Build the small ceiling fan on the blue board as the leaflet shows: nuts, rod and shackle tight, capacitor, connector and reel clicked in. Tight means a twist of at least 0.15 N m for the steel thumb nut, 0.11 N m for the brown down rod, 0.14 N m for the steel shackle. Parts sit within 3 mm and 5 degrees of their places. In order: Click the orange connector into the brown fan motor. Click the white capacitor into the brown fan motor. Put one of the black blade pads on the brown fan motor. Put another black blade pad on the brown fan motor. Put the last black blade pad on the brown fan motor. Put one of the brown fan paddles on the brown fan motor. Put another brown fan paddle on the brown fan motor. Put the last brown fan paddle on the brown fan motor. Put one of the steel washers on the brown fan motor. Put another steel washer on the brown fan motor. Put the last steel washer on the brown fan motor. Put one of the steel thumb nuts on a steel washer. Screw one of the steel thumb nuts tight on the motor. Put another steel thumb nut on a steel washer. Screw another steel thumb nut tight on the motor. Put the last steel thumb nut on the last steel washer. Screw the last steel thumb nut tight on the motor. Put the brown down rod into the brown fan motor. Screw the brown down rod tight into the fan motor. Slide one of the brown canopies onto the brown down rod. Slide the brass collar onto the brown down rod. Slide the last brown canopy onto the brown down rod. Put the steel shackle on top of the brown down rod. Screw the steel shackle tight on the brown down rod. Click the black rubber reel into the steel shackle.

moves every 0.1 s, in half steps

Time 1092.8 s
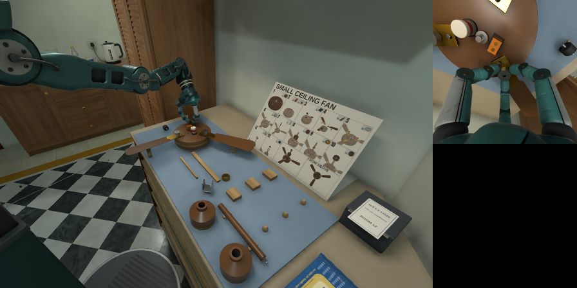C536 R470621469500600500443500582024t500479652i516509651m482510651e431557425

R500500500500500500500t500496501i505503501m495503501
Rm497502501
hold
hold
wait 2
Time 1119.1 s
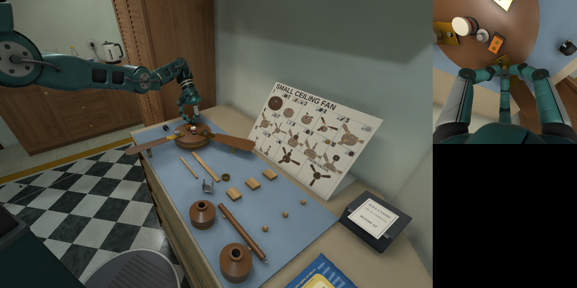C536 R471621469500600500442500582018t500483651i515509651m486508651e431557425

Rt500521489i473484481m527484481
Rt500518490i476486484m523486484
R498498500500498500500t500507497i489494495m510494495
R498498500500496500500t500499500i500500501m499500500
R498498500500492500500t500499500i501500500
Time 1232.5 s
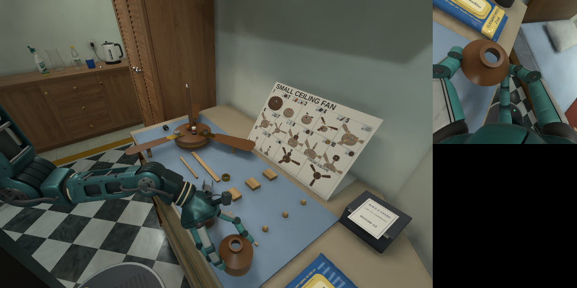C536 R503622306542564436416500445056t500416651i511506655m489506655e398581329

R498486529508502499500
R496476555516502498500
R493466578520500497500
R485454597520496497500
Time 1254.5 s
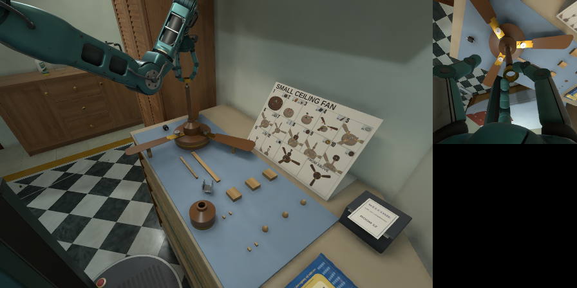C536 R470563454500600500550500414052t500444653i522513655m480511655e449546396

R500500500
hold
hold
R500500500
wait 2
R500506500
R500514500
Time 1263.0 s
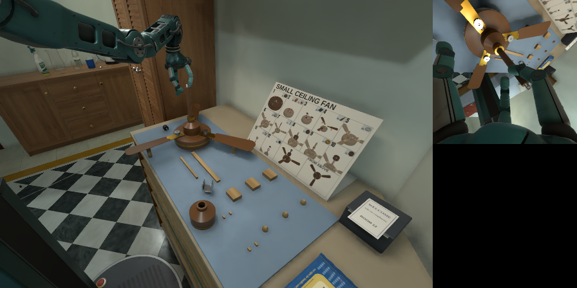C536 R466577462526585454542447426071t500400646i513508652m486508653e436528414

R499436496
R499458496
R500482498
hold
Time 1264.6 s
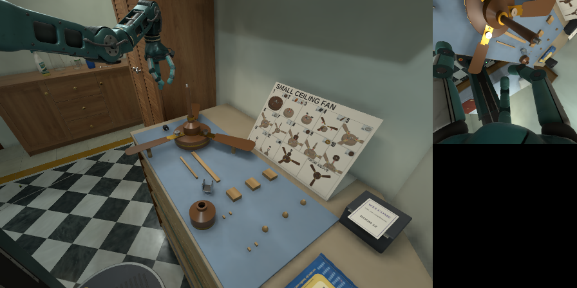C536 R451568451526585454543447427071t500400646i513508652m486508653e420526404

hold
hold
hold
hold
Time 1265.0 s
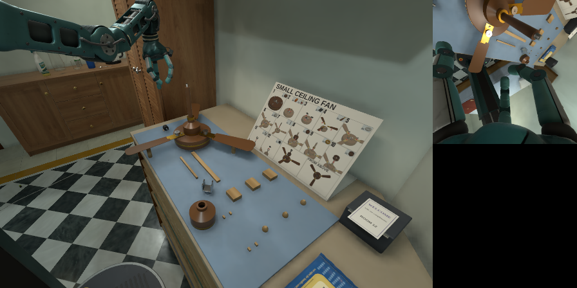C536 R448567450526585454542447426071t500400646i513508652m486508653e420526404

hold
R511508494497498496500
R514514482495496491500
R523526464488488486500
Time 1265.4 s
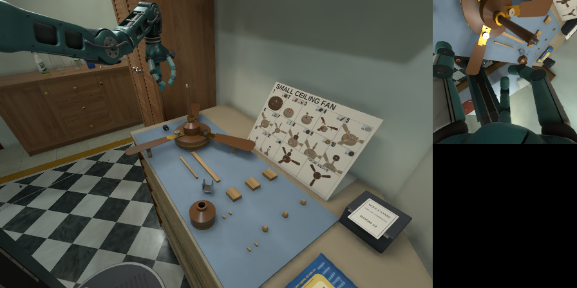C536 R451569450528584453542445428071t500400646i513508652m486508653e420528403

R536538453483478480500
R548552443479466477500
R551562434475458477500
R551564430473452480500
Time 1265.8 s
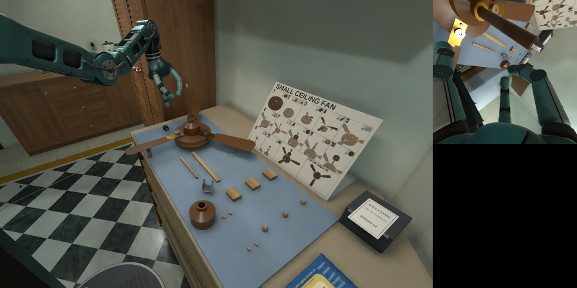C536 R460577439549572451545431444071t500400646i513508652m486508653e418543396

R551558430473448484500
R551556430472446486500
R551554430470446488500
R548552427467446493500
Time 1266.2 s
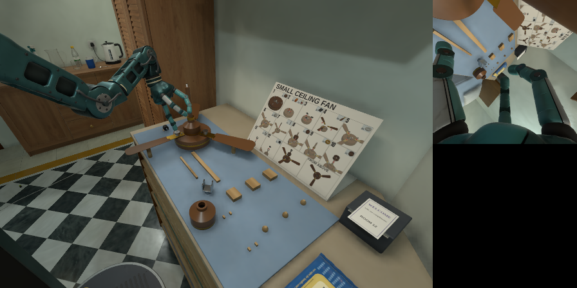C536 R473591423576554464552416483071t500400646i513508652m486508653e414560381

R546548425463446497500
R543546421458448500500
R539546418456450504500
R530544415455454508500
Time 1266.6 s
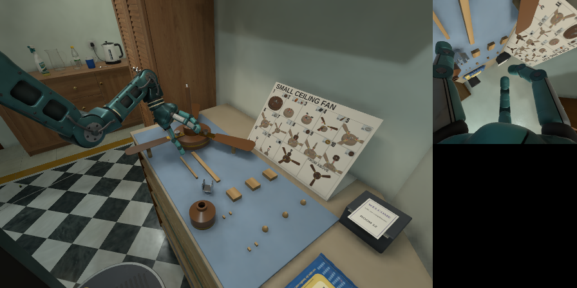C536 R482601406587546481550418528071t500400646i513508652m486508653e412572364

R524542414451454513500
R520540412450456517500
R516536413450458521500
R510530412451458523500
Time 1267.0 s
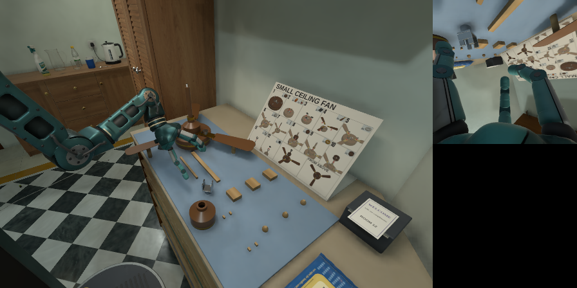C536 R486608390586551491544437565071t500400646i513508652m486508653e408577350

R508528412451460525500
R507528410451462525500
R509530410451464523500
R511534418456468520500
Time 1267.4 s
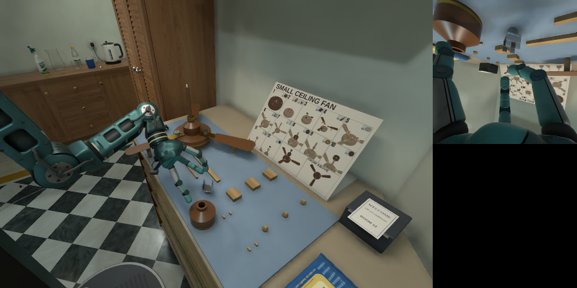C536 R488615371577564495528473592071t500400646i513508652m486508653e404580340

R510534430464474517500
R509528450473482512500
R506520471483488506500
R502512488
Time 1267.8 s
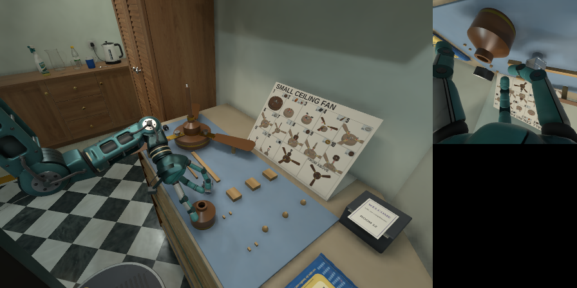C536 R490622357570571492512499599071t500400646i513508652m486508653e402581335

hold
hold
R500500500
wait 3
R500508500
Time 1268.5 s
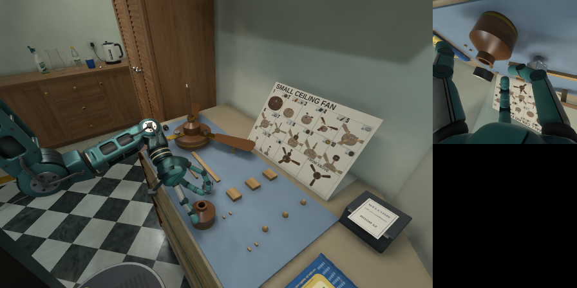C536 R490623356570571492512500599071t500400646i513508652m486508653e402581335

R498518498
R497530496
R497538496
R498538498
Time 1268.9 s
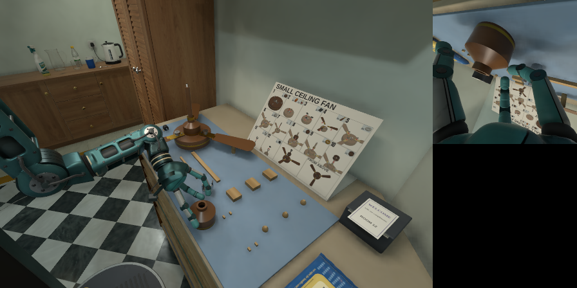C536 R490628355570571492512500599071t500400646i513508652m486508653e402581335

R500530500
R500518502
R500510500
hold
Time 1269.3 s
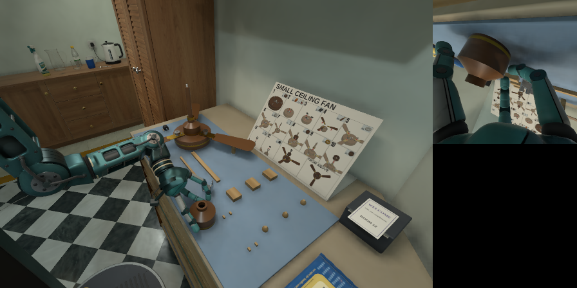C536 R490633356570571492512500599071t500400646i513508652m486508653e402581335

hold
hold
R500500500
Rt500511505i495497500m505497500
Rt500510505
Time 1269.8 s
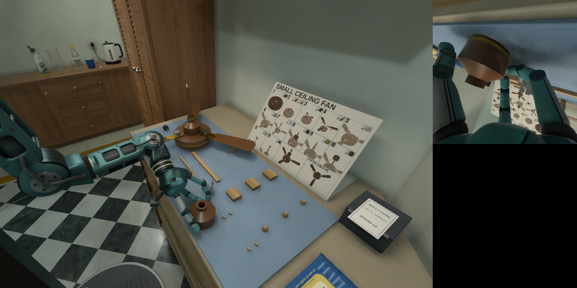C536 R490633356570571492512500599064t500406648i512507653m488507653e402581335

Rt500510504i495497500m506497500
Rt500510503i495497499
Rt500511503i493496499m505497499
Rt500513504i493496498m508496497
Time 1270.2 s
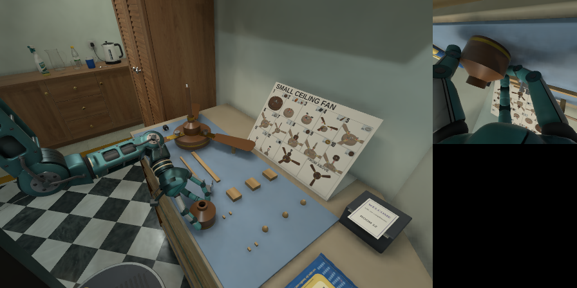C536 R490633356570571492512500599057t500412650i510506654m490506654e402581335

Rt500517505i491495496m509495496
Rt500521505i490494494m511494494
Rt500523506
hold
hold
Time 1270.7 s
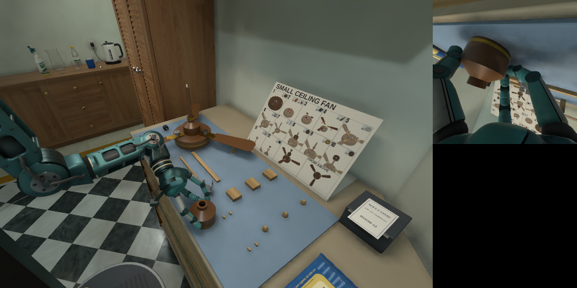C536 R490633356570571492512500599055t500414650i510506654m491505654e402581335

R500498500
R502492500
R502480500
R500468500
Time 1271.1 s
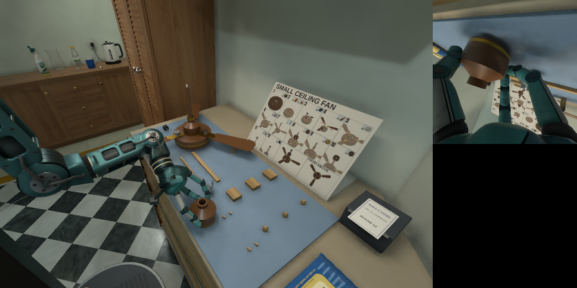C536 R490630355570571492512500599055t500414650i510506654m491505654e402581335

R498462500
R500460500
R502468500
R502478500
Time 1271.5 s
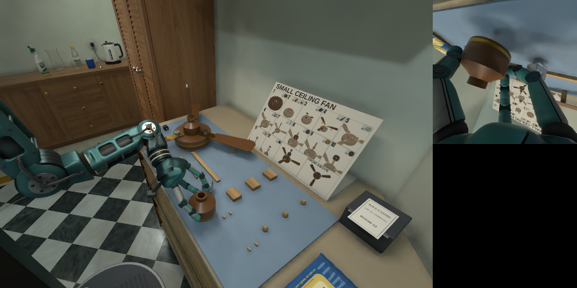C536 R490623355570571492512500599055t500414650i510506654m491505654e401581335

R500488502
hold
hold
hold
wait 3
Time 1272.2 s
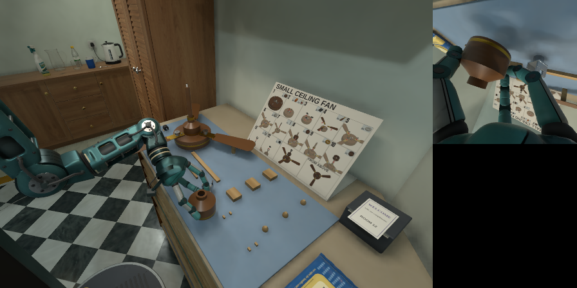C536 R490622356570571492512500599055t500414650i510506654m491505654e401581335

R500502498495496505500
R501502496490490514500
R501504496482482527500
R504506497473476540500
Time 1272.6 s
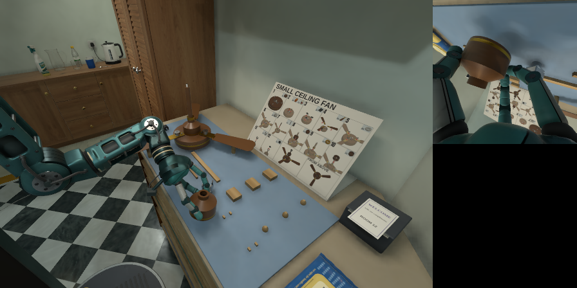C536 R490623355563577491504508600055t500414650i510506654m491505654e403581336

R506506497467472553500
R508504497464468560500
R507504495463466564500
R507502493463464566500
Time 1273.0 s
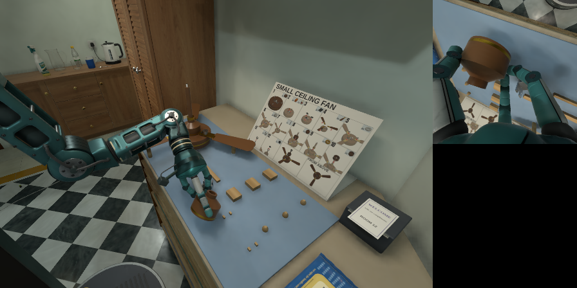C536 R490625354524594477469530590055t500414650i510506654m491505654e415577343

R507500489465464566500
R504500485467462565500
R503498479469460565500
R502498473469460565500
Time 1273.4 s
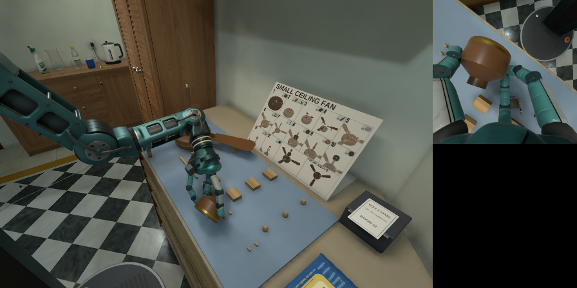C536 R490624350491591459436526572055t500414650i510506654m491505654e428571351

R502500471472462560500
R500504472478464556500
R499512476484472545500
R499518482490482530500
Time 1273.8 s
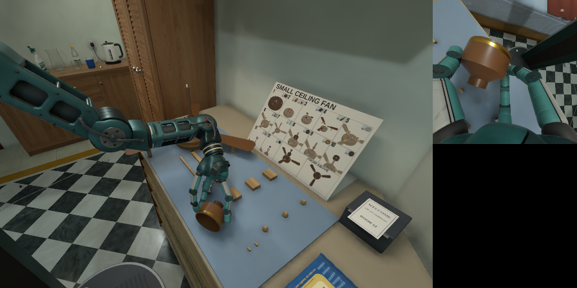C536 R489625344470574439413505550055t500414650i510506654m491505654e437564355

R501522492496490515500
R500522498499496504500
R500516500
R500508502
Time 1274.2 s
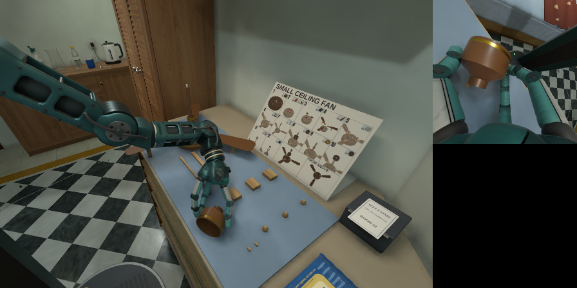C536 R489629342467570436411500546055t500414650i510506654m491505654e441561356

hold
R500502500
hold
hold
Rt500503502i506503500m494503500
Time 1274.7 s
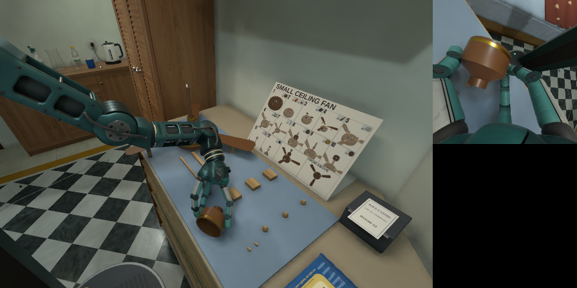C536 R489629342468570436411501546055t500414650i510506654m491505654e441561357

Rt500495499i505503500m495503500
Rt500495499i505503500m495503500
Rt500493498i505503500m495503500
R500500500500500502500t500492497i503502500
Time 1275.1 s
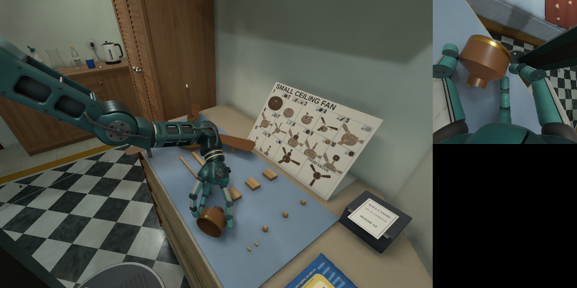C536 R489630342468570436411500546070t500406648i516509654m484509654e441561357

Rt500492496i501500500m499501500
Rt500493496i500500499
Rt500496498m500500499
R500500500t500499500
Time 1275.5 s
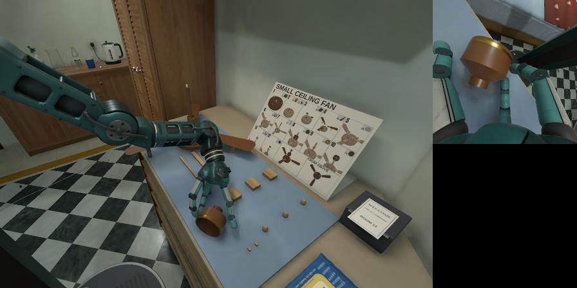C536 R489630342467570436411500546077t500398644i516509653m484509653e441561357

Rt500501501
Rt500502501
hold
R500500500502500500500i501500499
R496500499508498497500
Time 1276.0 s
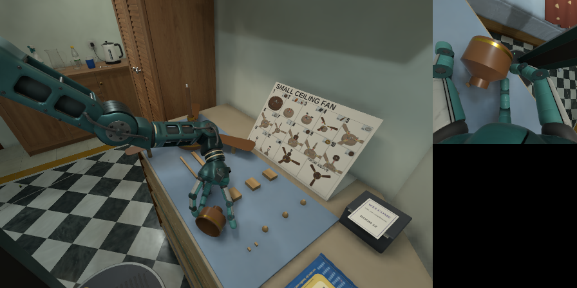C536 R490630343468571437411500546076t500400645i517510653m483510653e441561356

R493500495517496492500
R491498491528498486500
R490496489536498483500
R490496489544498480500
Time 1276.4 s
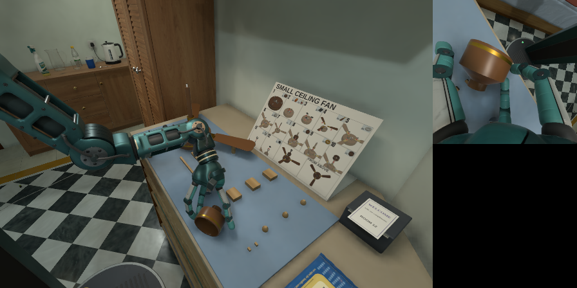C536 R488630342476584451410500544076t500400645i517510652m483510653e429572347

R494496489551498477500
R497496490555500474500
R497496490557500472500
R497496490555500472500
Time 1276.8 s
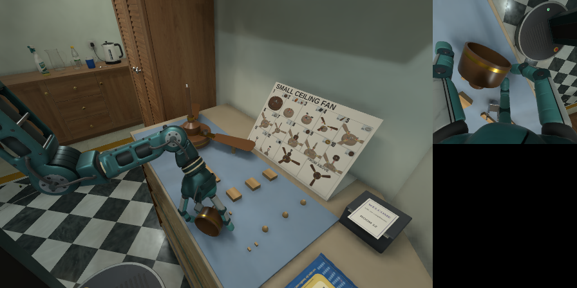C536 R487629340496600493410500543076t500400645i517510652m483510653e413579335

R497498490555500474500
R497502490555500474500
R495504493557502474500
R495504493555502474500
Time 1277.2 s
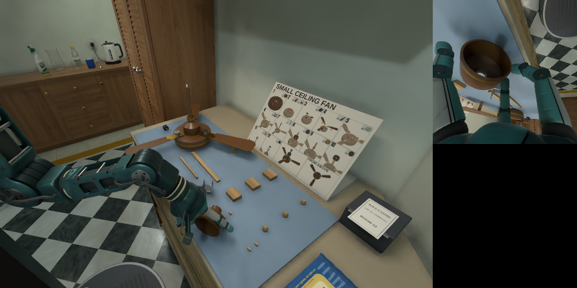C536 R487630340515593533410499543076t500400645i517510652m483510653e398581328

R495504493553500474500
R497502494544500480500
R499502496530502486500
R500502500517502492500
